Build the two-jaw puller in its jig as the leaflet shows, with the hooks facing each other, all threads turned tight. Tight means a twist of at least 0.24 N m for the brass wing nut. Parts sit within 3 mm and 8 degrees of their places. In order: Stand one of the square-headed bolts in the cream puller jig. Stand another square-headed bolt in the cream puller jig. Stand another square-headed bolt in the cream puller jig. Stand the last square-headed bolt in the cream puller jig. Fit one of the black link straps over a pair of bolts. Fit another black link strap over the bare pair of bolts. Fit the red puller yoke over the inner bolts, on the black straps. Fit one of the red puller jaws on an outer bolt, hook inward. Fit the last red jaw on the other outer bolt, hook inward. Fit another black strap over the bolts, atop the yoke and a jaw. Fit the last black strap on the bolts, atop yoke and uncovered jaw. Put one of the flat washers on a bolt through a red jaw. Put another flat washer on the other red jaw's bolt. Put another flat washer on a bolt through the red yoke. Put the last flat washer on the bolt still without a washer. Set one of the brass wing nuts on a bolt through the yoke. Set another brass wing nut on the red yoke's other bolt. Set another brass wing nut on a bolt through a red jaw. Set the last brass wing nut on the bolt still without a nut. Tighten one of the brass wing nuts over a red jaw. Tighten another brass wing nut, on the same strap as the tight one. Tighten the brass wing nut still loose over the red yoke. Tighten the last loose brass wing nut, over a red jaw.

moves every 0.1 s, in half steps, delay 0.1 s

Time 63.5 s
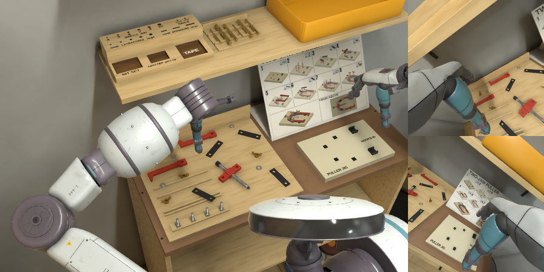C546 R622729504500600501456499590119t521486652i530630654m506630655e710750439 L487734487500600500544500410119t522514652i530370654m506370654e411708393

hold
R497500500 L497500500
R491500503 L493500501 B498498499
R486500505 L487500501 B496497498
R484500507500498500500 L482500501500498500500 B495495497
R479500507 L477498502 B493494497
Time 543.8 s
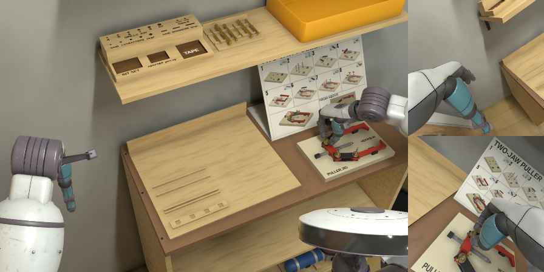C546 R602775519499600499465500594007t521538653i523577655m509554592e719726449 L414714426500600500539500408119t522514652i530370654m506370654e414723307

R497500500501590496500t502502500
R497498500501596496500e425468567
R497498500501604496500
R497498500501608496500
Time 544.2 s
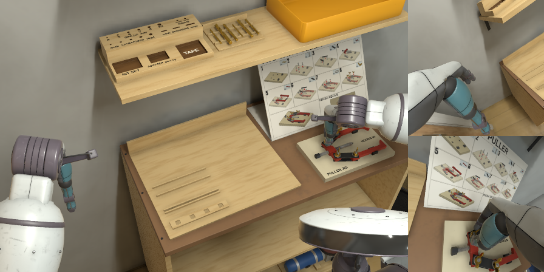C546 R602775519498600500534501594007t521539654i523577655m509554592e705721461 L414714426500600500539500408119t522514652i530370654m506370654e414722307

R496500501500604494500e400474569
R497500503500570494500e429472544
R499498501500530494500
Rt501501500i500501500
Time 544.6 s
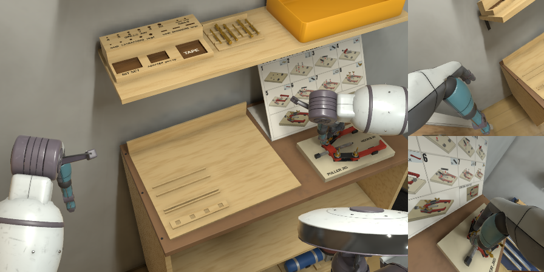C546 R602775519499600500576500565006t521539653i523577655m509554592e692717470 L413714426500600500539500408119t522514652i530370654m506370654e414722307

hold
hold
hold
R500496500500484500500
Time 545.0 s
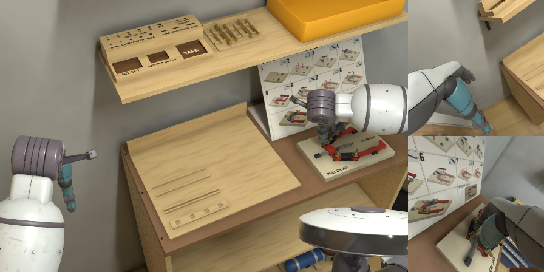C546 R602775519500600500575500566006t522539654i523578655m509554592e691717470 L414714426500600500539500408119t522514652i530370654m506370654e414722307

R500490500500468500500t501501499
R500482500499462501500e536494477
R501478501500456503500e541494471 Le500504503
R500484500500432503500t499499500e564508454
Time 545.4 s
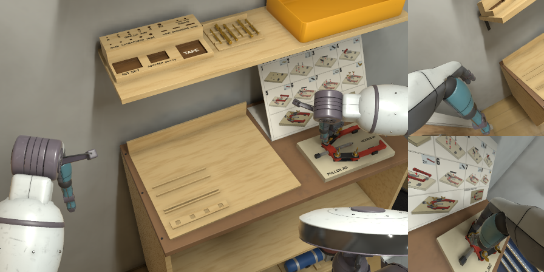C546 R602772519500600500556500583005t522540653i523578655m509554592e697716466 L414714426500600500539500408119t522514652i530370654m506370654e414723307

R501494499499406501500e584526438
R504500499500398503500i500499500
R504500499501402504500
R503500500501410504500e560528442
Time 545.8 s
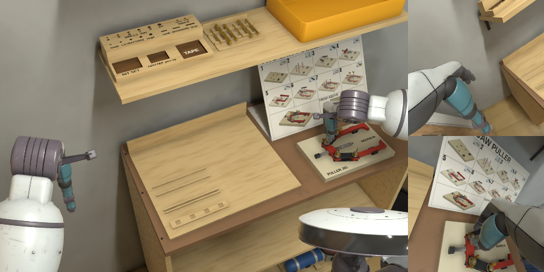C546 R602771519502600500480500598006t522539653i524577655m509554592e714722453 L414714426500600500539500408119t522514652i530370654m506370654e414723307

R501500501499416504500
R500500500499418504500
R501500501499420504500
R501500501499424504500e510504487
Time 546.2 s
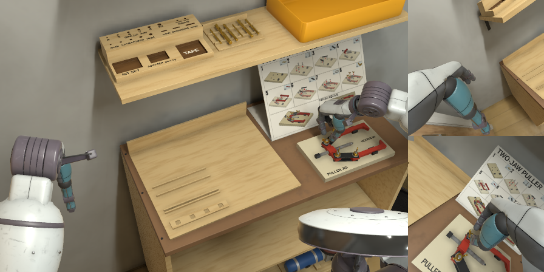C546 R602771519502600501428501569006t522539653i524577655m509554592e720726447 L414714426500600500539500408119t522514652i530370654m506370654e414723308

R501502501497426506500
R499500501499426504500
R499502501497424503500
R500500503496422501500
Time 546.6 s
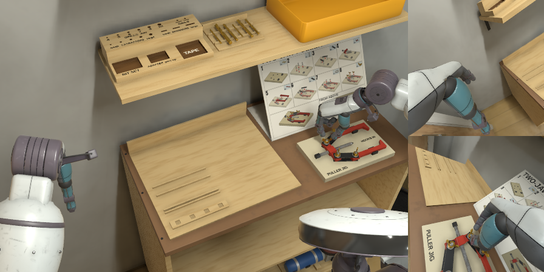C546 R602771519501600501404500527006t522539653i524577655m509554592e719726449 L414714426500600500539500408119t522514652i530370654m506370654e414723307

R500502500496416501500e457496545
R500502500497412500500
R497500500497404500500
R497502500497396500500e417492572
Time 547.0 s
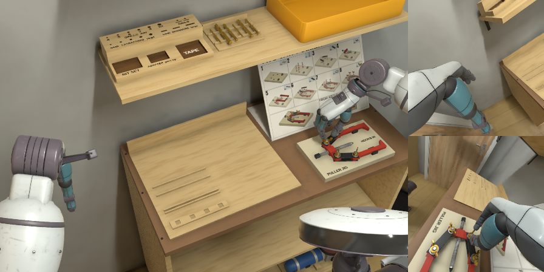C546 R602771519499600501411500454006t522539653i524577655m509554592e708726459 L414714426500600500539500408119t522514652i530370654m506370654e414723307

R497502500496390499500
R497500500497392497500
R497510500497426497500e431494544
R499522499499470496500e469498519 Le500500497
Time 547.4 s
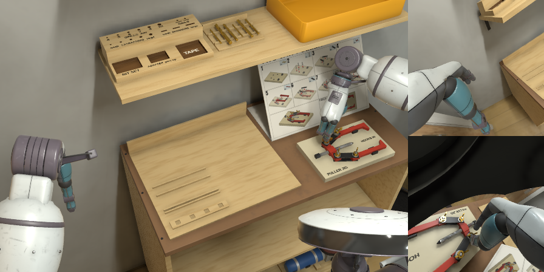C546 R602773519499600500456500410006t521539653i524577655m509554592e692725471 L413714426500600500539500408119t522514652i530370654m506370654e414723307

R503522497
R501516499499502499500
R499504501499536499500
R500502500499578499500e561502460
